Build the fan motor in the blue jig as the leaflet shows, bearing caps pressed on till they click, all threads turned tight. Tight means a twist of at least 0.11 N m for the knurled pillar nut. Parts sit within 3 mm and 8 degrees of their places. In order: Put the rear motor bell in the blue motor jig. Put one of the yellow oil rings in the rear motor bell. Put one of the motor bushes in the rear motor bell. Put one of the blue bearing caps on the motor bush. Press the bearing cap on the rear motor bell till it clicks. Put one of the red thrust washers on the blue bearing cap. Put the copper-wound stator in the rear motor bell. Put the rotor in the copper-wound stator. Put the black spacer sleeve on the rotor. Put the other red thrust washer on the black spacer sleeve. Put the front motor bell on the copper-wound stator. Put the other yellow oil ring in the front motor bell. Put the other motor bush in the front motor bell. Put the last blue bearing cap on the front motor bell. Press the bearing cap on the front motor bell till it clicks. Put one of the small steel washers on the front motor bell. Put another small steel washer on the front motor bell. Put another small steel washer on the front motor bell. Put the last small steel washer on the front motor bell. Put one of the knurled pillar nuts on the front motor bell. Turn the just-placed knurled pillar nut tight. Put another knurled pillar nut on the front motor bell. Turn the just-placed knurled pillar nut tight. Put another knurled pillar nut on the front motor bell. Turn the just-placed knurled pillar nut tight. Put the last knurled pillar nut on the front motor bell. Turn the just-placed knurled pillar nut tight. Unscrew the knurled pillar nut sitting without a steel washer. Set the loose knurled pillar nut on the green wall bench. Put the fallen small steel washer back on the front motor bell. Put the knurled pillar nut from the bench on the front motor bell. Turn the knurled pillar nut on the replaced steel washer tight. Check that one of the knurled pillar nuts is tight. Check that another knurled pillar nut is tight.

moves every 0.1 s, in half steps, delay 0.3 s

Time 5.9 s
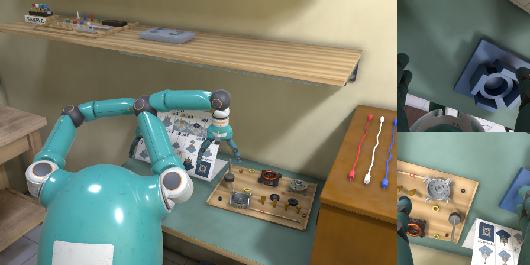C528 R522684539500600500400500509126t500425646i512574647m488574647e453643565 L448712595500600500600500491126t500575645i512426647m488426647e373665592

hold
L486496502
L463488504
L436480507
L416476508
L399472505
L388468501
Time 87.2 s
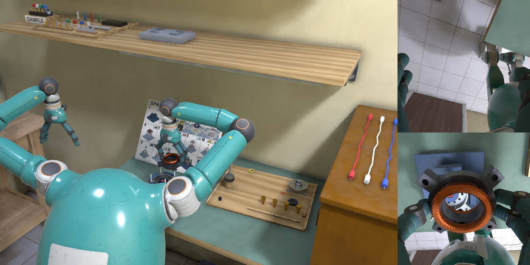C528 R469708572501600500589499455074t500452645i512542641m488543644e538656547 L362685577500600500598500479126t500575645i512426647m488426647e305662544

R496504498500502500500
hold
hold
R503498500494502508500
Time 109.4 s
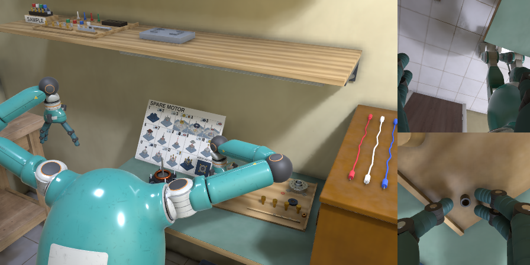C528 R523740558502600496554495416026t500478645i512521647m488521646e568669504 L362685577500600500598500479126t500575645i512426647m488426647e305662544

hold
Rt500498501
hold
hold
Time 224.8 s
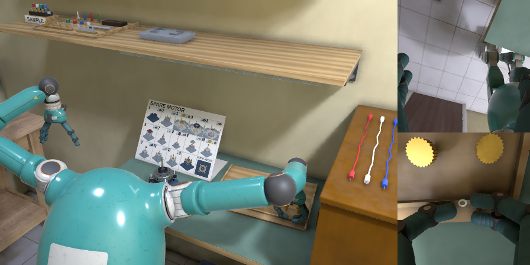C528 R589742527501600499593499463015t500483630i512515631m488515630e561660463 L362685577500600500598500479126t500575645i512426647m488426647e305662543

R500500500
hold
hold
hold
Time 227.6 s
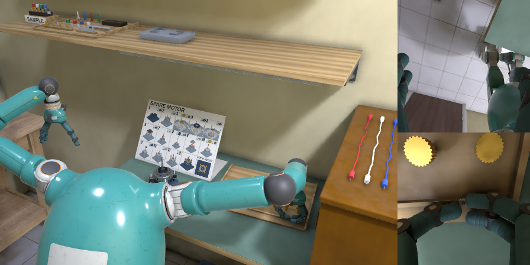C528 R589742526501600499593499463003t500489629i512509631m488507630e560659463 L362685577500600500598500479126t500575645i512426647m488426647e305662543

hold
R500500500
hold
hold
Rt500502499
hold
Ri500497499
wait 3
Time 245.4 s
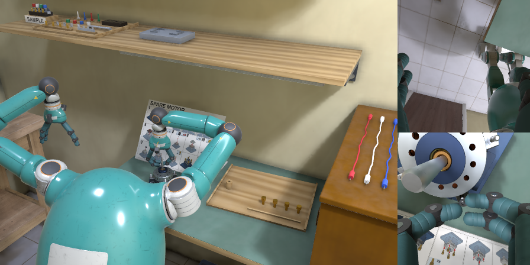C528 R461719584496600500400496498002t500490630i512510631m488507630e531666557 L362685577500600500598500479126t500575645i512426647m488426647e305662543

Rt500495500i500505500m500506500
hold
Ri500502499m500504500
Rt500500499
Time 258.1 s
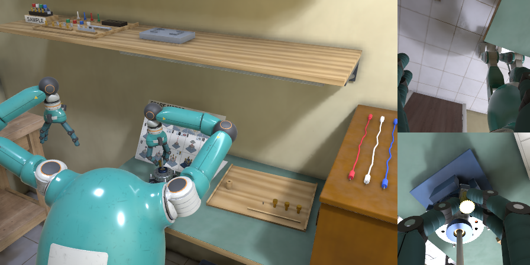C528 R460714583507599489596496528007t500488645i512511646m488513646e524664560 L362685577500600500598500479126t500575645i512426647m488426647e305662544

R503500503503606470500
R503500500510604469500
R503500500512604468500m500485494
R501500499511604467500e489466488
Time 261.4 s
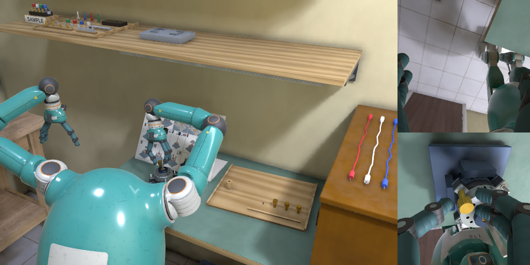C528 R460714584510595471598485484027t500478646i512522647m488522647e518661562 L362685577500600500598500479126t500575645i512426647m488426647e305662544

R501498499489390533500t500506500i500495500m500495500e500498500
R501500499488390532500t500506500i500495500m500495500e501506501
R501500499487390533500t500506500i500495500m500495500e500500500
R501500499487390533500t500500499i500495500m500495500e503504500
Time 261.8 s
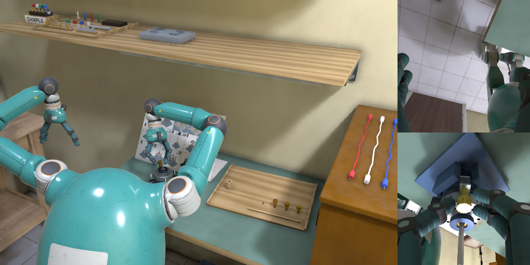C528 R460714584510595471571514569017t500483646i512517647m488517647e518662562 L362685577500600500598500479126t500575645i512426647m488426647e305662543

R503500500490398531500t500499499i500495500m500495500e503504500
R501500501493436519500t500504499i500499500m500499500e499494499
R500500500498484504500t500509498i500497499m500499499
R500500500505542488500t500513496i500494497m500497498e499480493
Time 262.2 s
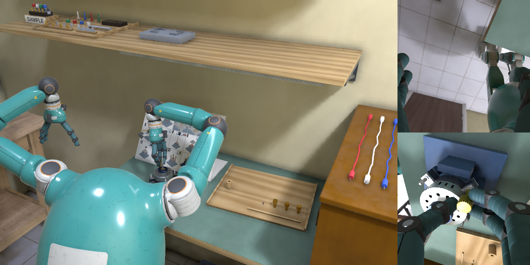C528 R461714583510595471506528596012t500484646i512514647m488512647e518663562 L362685577500600500598500479126t500575645i512426647m488426647e305662543

R499500501510588475500t500514494i500492496m500494497
R498500504512606468500t500512495i500492496m500493497e491466490
R498500504513610467500t500512495i500491497
R498500504513612467500
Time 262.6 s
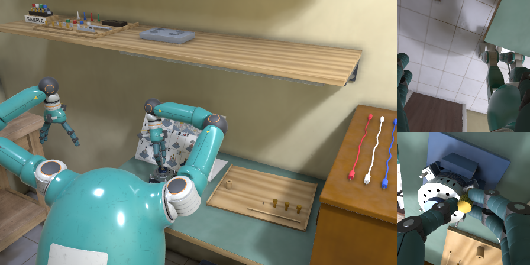C528 R461714583510595471539523589009t500487646i512513646m488512646e518659561 L362685577500600500598500479126t500575645i512426647m488426647e305662544

R500500503512612468500i500492497m500493497e488468489
R500500503512612468500
R500500503512610465500
R500500503512610465500
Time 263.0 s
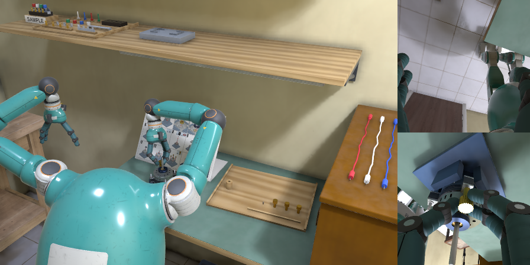C528 R460714584509595471591504541008t500488645i512513646m488512646e516652559 L362685577500600500598500479126t500575645i512426647m488426647e305662544

R501500501512612465500t500506498i500494498m500493498
R501500501513610467500m500492497
R501500501512608468500i500493497
R503500500512610468500e478466485
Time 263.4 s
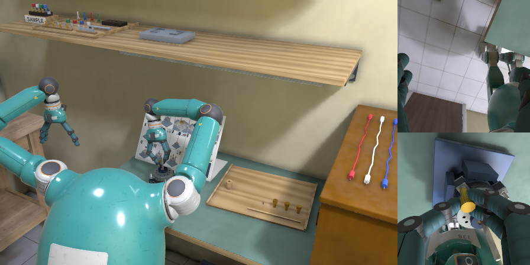C528 R460714584510595471584477451008t500489645i512513647m488513647e513646556 L362685577500600500598500479126t500575645i512426647m488426647e305662544

R503500500511610467500
R501500499512610465500t500507498i500491497m500492497
R500500497511608467500t500507498i500492497m500493498e471466483
R500498497512608468500t500508497i500491496e478474487
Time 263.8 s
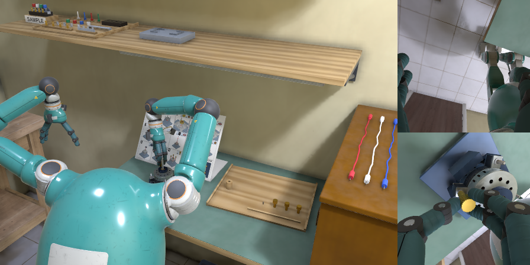C528 R461714585509595471525470408008t500488645i512513647m488512646e509639553 L362685577500600500598500479126t500575645i512426647m488426647e305662544

R500498497512606468500t500510496i500491496m500493498e492490494
R500500497512606468500e496496496
R501500499510604469500m500494498e497496497
R499498499508570479500t500510496m500496498e500500500
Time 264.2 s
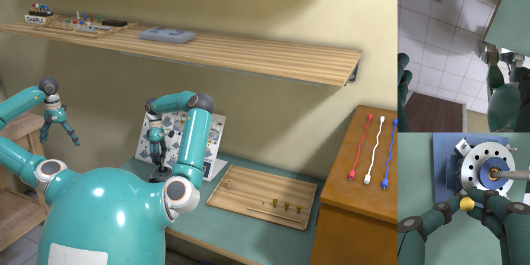C528 R461714584510595471437484424007t500487646i512513647m488510646e505634551 L362685577500600500598500479126t500575645i512426647m488426647e305662543

R499500499503528492500t500508497i500494497m500498499
R500500500
hold
Rt500507497i500495498
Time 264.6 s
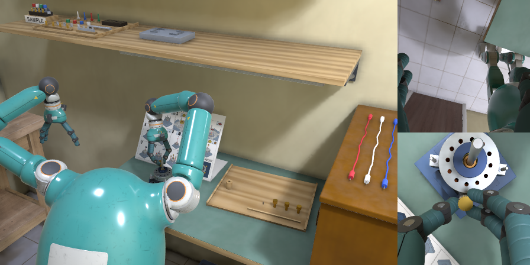C528 R461714584509595471410496456008t500487646i512512646m488510645e505634550 L362685577500600500598500479126t500575645i512426647m488426647e305662544

Rt500503499i500498499m500499500
R500500500499496501500t500499500i500501500m500501500e507510507
R499500501495462510500t500498500i500502500m500502500e522526515
R499502501490420522500t500497500i500503500m500504500
R499502501490398531500t500497500i500504500m500504500
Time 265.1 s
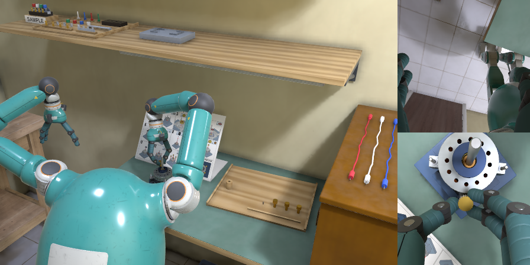C528 R461714584509595471412494452010t500485646i512514646m488511645e506635551 L362685577500600500598500479126t500575645i512426647m488426647e305662544

R500500500488392532500t500492500i500507500m500508501
R500500500487390533500t500494499
R499502501487390533500i500503500m500505501e515530514
R497502500488390532500i500501500e508520509
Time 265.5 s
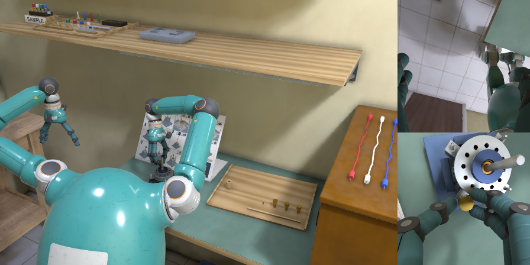C528 R461714584510595471462477410019t500481646i512518646m488516646e511643555 L362685577500600500598500479126t500575645i512426647m488426647e305662544

R497500500488390532500m500502500
R499500499487390533500e512528511
R499500499487392533500m500501500
R499500499489390533500
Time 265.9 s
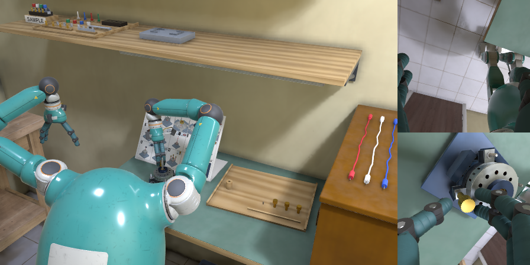C528 R460714584510595471546470416027t500477645i512521646m488521646e514649558 L362685577500600500598500479126t500575645i512426647m488426647e305662544

R499500499489390533500
R500500497488392532500e508526509
R500500497488390532500t500502500i500498500m500498500
R500500497487388533500t500505500i500495500m500495500
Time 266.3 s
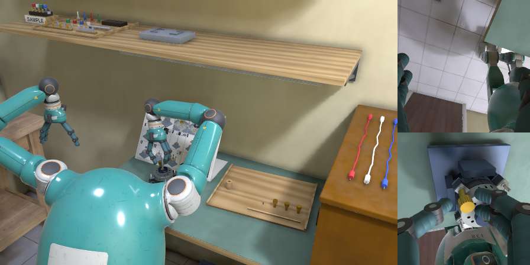C528 R460714584509595471597485481027t500477645i512521646m488521646e517656560 L362685577500600500598500479126t500575645i512426647m488426647e305662544

R500502497487390533500
R501500499488392532500t500505500i500495500m500495500e503512503
R501500499488390532500t500505500i500495500m500495500e500500500
R501498499487390533500t500505500i500495500m500495500e500500500
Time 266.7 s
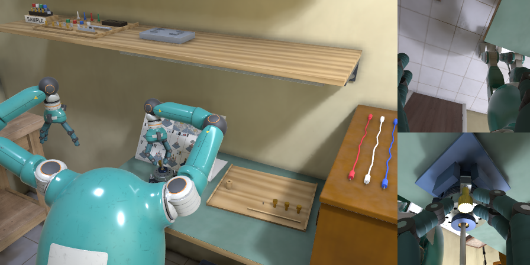C528 R460714584510595471574513567019t500482645i512517647m488517646e518663562 L362685577500600500598500479126t500575645i512426647m488426647e305662543

R501500499487392533500t500505500i500495500m500495500e503504500
R501500501493428522500t500499500i500500499m500498500
R500502500498474507500t500504498i500497498m500498499e500486494
R500502500502532490500t500509496i500494498m500496498e494466490
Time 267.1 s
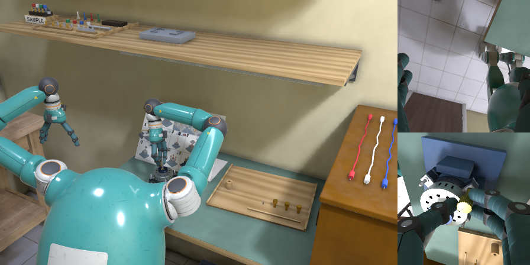C528 R461714583510595471509528595011t500485646i512514647m488513647e518663562 L362685577500600500598500479126t500575645i512426647m488426647e305662543

R497498500509580476500
R499498501513604470500i500495499
R499500501513610467500m500495498e491468490
R499500501512612468500
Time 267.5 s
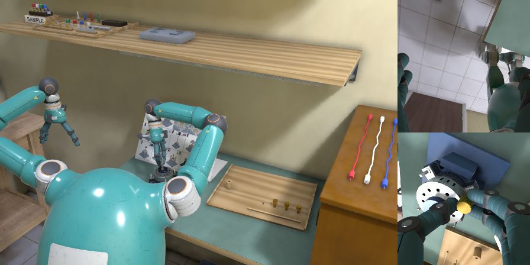C528 R461714583510595471535524591009t500486645i512512646m488512646e518658561 L362685577500600500598500479126t500575645i512426647m488426647e305662544

R500500503512610468500e487464488
R500500503512610468500
R500500503512610465500
R500500503512610465500i500495498m500493498
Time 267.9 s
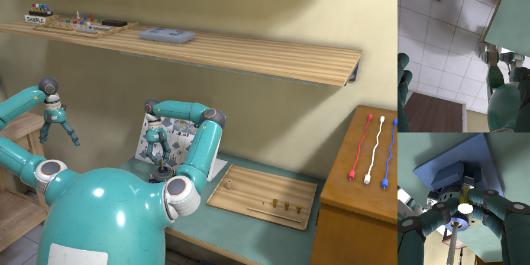C528 R460714584509595471594502535009t500487645i512512646m488513646e516651558 L362685577500600500598500479126t500575645i512426647m488426647e305662544

R500500503512610465500m500493497
R501500501512610468500m500492497
R501500501512610468500i500494498
R503500500513610467500e478466485
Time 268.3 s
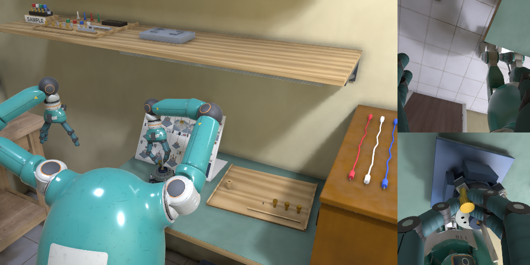C528 R460714584510595471591480464008t500488644i512512646m488513647e512645556 L362685577500600500598500479126t500575645i512426647m488426647e305662544

R503498500512610465500t500506498m500491496
R501498499512608468500i500493497
R500500500512606468500t500507498
R500498500512606468500t500508497e479480489
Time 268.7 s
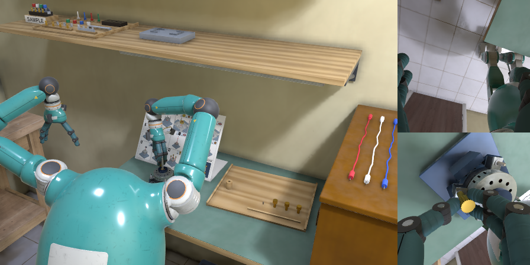C528 R461714584510595471529470409008t500488644i512512647m488513646e508639553 L362685577500600500598500479126t500575645i512426647m488426647e305662543

R500498500510606469500e492492494
R500500500510604469500m500493498e497496497
R501500499512604468500m500494498e499498499
R500498500510582475500
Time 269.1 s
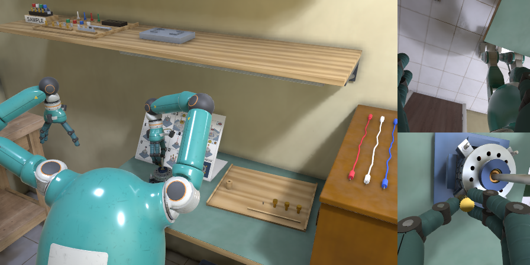C528 R461714584509595471441482421008t500487645i512512647m488511645e505635551 L362685577500600500598500479126t500575645i512426647m488426647e305662544

R500500500504540489500e500500500
hold
hold
hold
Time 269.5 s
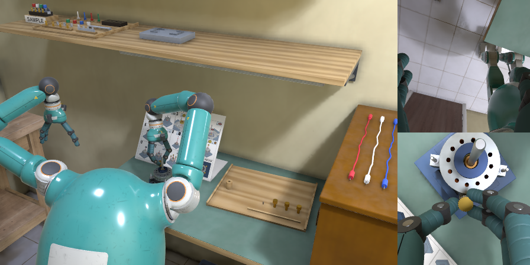C528 R461714584509595471410495456008t500487645i512512646m488511645e504634550 L362685577500600500598500479126t500575645i512426647m488426647e305662544

Rt500505498i500497498m500497499e503504503
R500500500499492501500t500501500i500500501m500499500e512514508
R499500501495454512500t500499500i500502500m500502500e525528516
R499500501490414525500t500497500i500503500m500503500
R499502501488394532500t500496499i500503499m500504500
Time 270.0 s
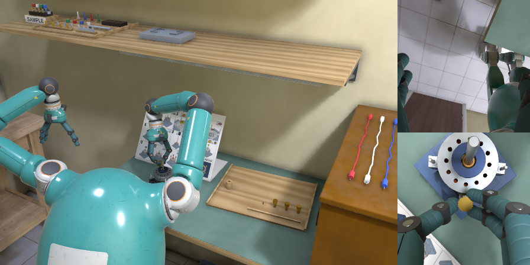C528 R461714584509595471411495454009t500486645i512512647m488511645e506636551 L362685577500600500598500479126t500575645i512426647m488426647e305662544

R500502500488390532500t500493500i500507500m500508501
R500500500488390532500
R497500500487392533500m500505501e513528512
R497502500487392533500m500503501e508520509
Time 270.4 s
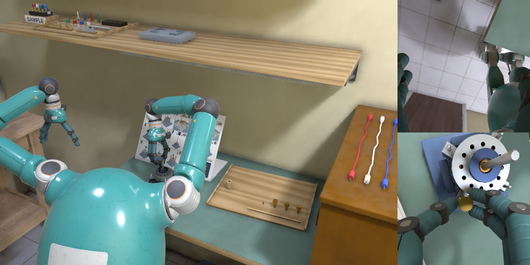C528 R461714584510595471467476409018t500481645i512517646m488516646e512643555 L362685577500600500598500479126t500575645i512426647m488426647e305662543

R497500500488390532500
R499500499488390532500
R499502499487390533500m500501500e512530511
R499500499488390535500
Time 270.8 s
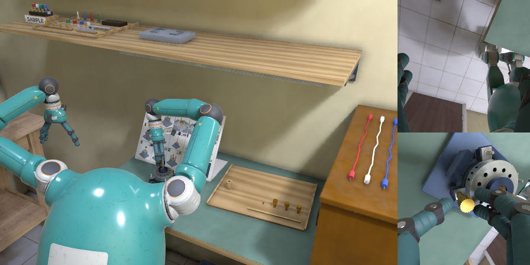C528 R460714584510595471549470418027t500478646i512521647m488521647e514649558 L362685577500600500598500479126t500575645i512426647m488426647e305662543

R499498499489390533500
R500500497488392532500
R500502497488392532500t500505500i500495500m500495500e505526509
R500502497487390533500i500494500
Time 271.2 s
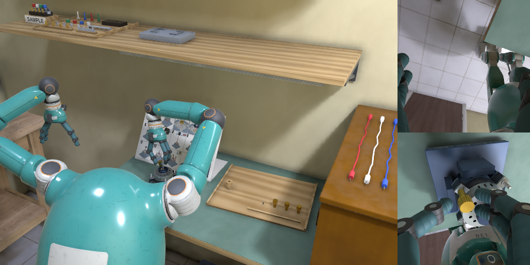C528 R460714584509595471598486485027t500478646i512521647m488521647e517656560 L362685577500600500598500479126t500575645i512426647m488426647e305662543

R500498497487390533500t500505500i500494500m500494500
R501498499488390532500t500505500i500494500m500494500e504510502
R501500499489390533500t500505500i500494500m500494500e504502499
R501500499489390533500t500505500i500494500m500494500e500498500
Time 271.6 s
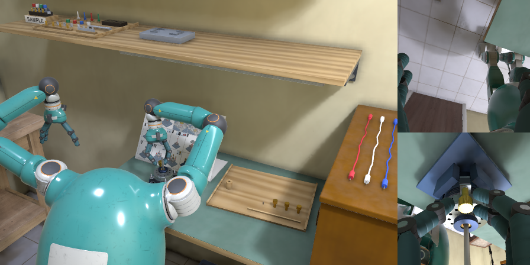C528 R460714584510595471584508553019t500482646i512517647m488518647e518663562 L362685577500600500598500479126t500575645i512426647m488426647e305662544

R501502499487396530500t500501499i500498499m500499499e503506500
R500500500492436518500t500505497i500495497m500497498e501500499
R500500500498484504500t500509496i500492496m500494497e500486494
R499500499505542488500m500496499e496468490
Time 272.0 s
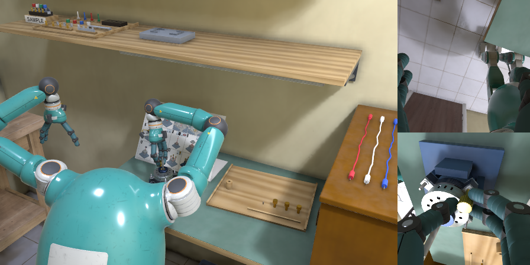C528 R461714584510595472515527595011t500485646i512514648m488512647e518663562 L362685577500600500598500479126t500575645i512426647m488426647e305662544

R497498500510588475500t500508497i500494498m500496499
R499498501512608468500e491466490
R499500501512610468500m500494498
R499500501512610468500e485464489
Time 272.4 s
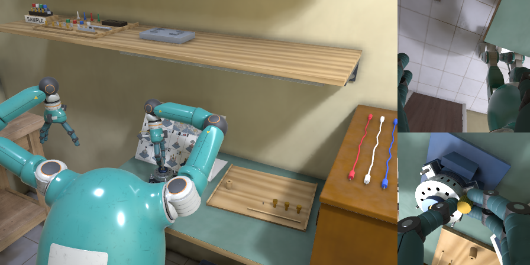C528 R461714583510595471519526595009t500486645i512513646m488512646e518658561 L362685577500600500598500479126t500575645i512426647m488426647e305662543

R500500503512610468500
R500498503512610465500i500494498m500493497
R500500503512610465500t500507497i500494498
R501500501513610467500
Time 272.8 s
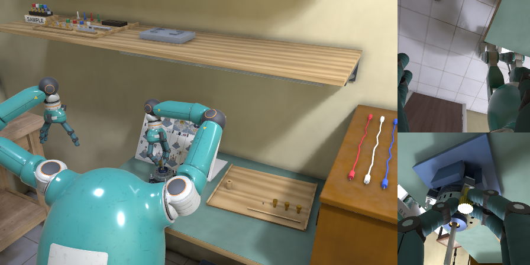C528 R460714584509595471591504541009t500487645i512512646m488513647e515651558 L362685577500600500598500479126t500575645i512426647m488426647e305662544

R501500501513610467500i500494498m500492497
R501500501512610468500
R501500501512610468500i500493497m500491496e480468486
R503500500512610468500
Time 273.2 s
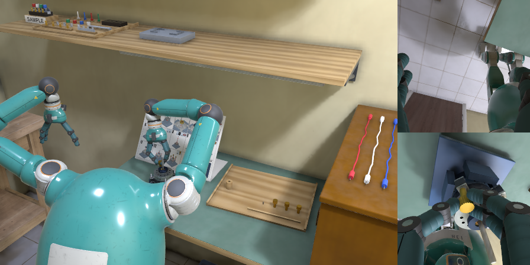C528 R460714584510595471590479461008t500488644i512512647m488513647e512645556 L362685577500600500598500479126t500575645i512426647m488426647e305662544

R503500500511610467500
R501500499511610467500t500505499i500494498m500493498e468466483
R501498499512608465500m500494498
R501498499513606467500e484482491
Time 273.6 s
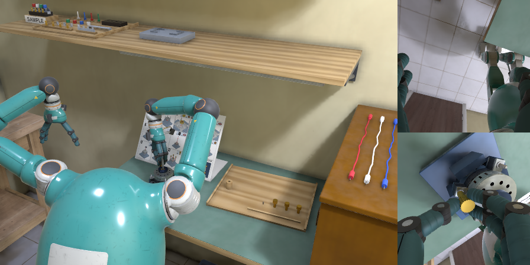C528 R461714584509595471535470411008t500487644i512512647m488512646e508639553 L362685577500600500598500479126t500575645i512426647m488426647e305662544

R500500500512606468500m500495498e500500500
R500500500510606469500e499498499
R500500500510602469500e501500499
R500500500508570479500t500508497
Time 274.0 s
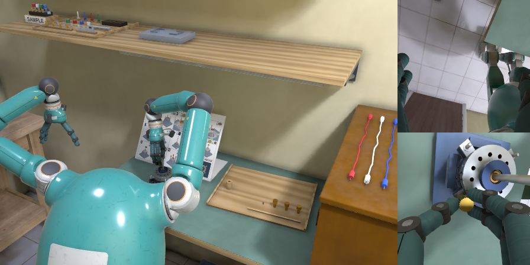C528 R461714584510595471454479414008t500486645i512512647m488511646e505634551 L362685577500600500598500479126t500575645i512426647m488426647e305662544

hold
hold
R500500500500500500500
hold
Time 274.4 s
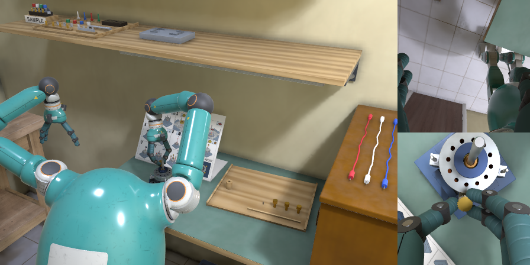C528 R461714584509595471410496456008t500486646i512511647m488510646e504634550 L362685577500600500598500479126t500575645i512426647m488426647e305662544

Rt500507497i500496498m500497499
Rt500503499i500498499m500499500e504506504
R500500500500496500500t500499500i500501500m500501500e511512509
R500500500495462510500t500498500i500502500m500502500e522526515
R499502501490420522500t500497500i500503500m500503500
R500502503488396532500t500496500i500504500m500504500
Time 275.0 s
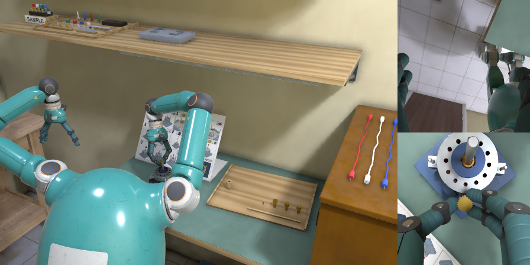C528 R461714584509595471410495456009t500485646i512512647m488511646e506635551 L362685577500600500598500479126t500575645i512426647m488426647e305662544

R499500501487392533500t500493500i500509500m500508501
R500502500488390532500t500495500
R499502501488390532500i500505500e515530514
R497500500487390533500m500503500e508520509
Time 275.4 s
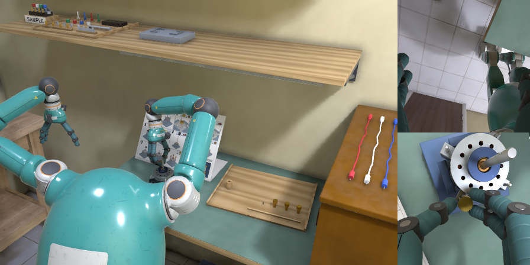C528 R461714584509595471453479414017t500481646i512516647m488515646e511643555 L362685577500600500598500479126t500575645i512426647m488426647e305662544

R496500498487390533500
R497500497488390532500
R499500499489390533500e512528511
R500500500488388535500
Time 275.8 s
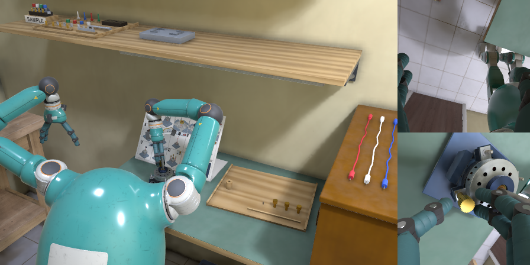C528 R460714584510595471545470416027t500477646i512522647m488521646e514649558 L362685577500600500598500479126t500575645i512426647m488426647e305662544

R500500497487390533500
R500502497488392532500
R500500497488390532500t500504499i500497499m500498500e505526509
R500500497487388533500t500506499i500494499m500495500
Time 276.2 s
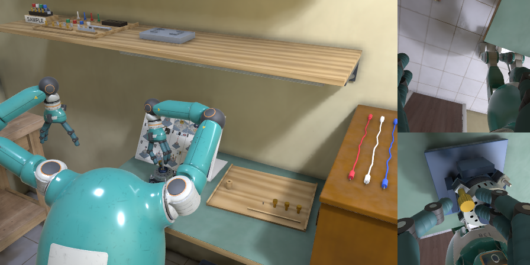C528 R460714584509595471594482471028t500477646i512522647m488521646e517656560 L362685577500600500598500479126t500575645i512426647m488426647e305662543

R500500497487390533500t500506500i500495500
R501500499488390535500t500505500i500496500m500495500e503510503
R501500499489390533500t500504500i500496500m500495500
R501498499489390533500t500505500i500495500m500495500e501504501
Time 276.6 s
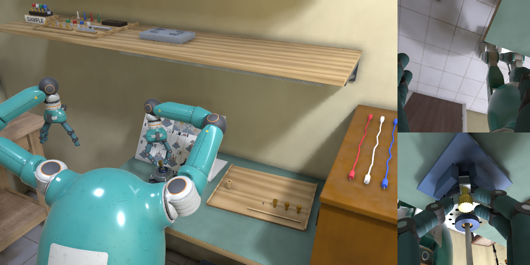C528 R460714584510595471586507550020t500481645i512518646m488519646e518663562 L362685577500600500598500479126t500575645i512426647m488426647e305662544

R503500500488394532500t500505500i500495500m500495500e499500501
R501500501492428521500t500501499i500499499m500499499
Rt500505497i500497498m500497498e496490498
R499502501503530492500t500510495i500494497m500495497e494464490
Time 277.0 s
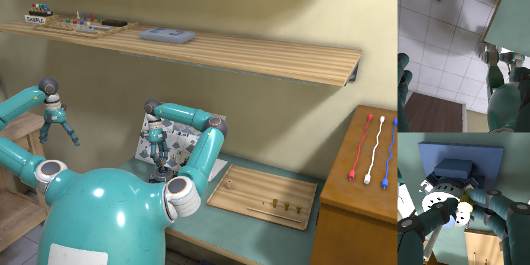C528 R461714583509595471519526595012t500486646i512515647m488514647e519663562 L362685577500600500598500479126t500575645i512426647m488426647e305662544

R497500500509580476500t500508497i500496499m500497499
R499500501512604468500t500509497m500496499
R497500503512610468500i500496499m500495499e491468490
R499500501512610468500t500509496i500495498m500494498
